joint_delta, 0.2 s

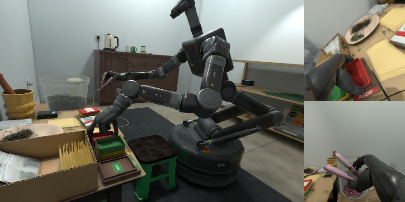R joints 61 40 -42 81 -35 5 121, 751 -177 161, 49 70 -52, 79 -10 61, 41, tips 15 18 125, 24 75 125, 6 73 125, -10 41 60, -21 40 55. L joints 49 42 -20 90 19 -69 43, 650 417 39, 1 4 -100, -90 -43 -3, 88, tips 15 3 124, 24 -100 125, 6 -100 125, -10 -42 56, -22 -42 51. Torso joints 21. Base. Camera 538 1031 379, -11 -95 -28, -99 9 8

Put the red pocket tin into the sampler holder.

R501500500499500500500485t501504500i500498500m500499500r500500500l500500500 L502501507485530506488485t501475501i499513502m500512500r500500500l501500501 B500500500
